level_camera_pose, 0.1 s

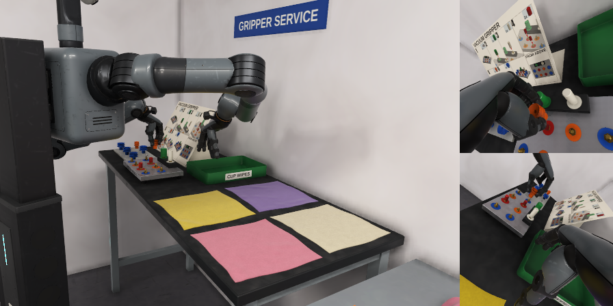R -67 305 1271, -1 100 0, -53 -1 85, 96, tips 17 -13 122, 29 106 123, 6 107 125, -18 107 121. L -309 316 1450, 1 100 2, -39 2 -92, 18, tips 17 -30 123, 25 -65 125, 6 -65 124, -14 -43 56. Base. Camera 452, 1 24 97, 100 -4 0
R483576568499600500447499585096t500500500i500500500m500500500r500500500 L423579613501600502461502408018t500500500i500500500m500500500r500500500 B500500500

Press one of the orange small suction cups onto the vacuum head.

L425581606502600501461502408003t504469486i499518494m500516493r500501500
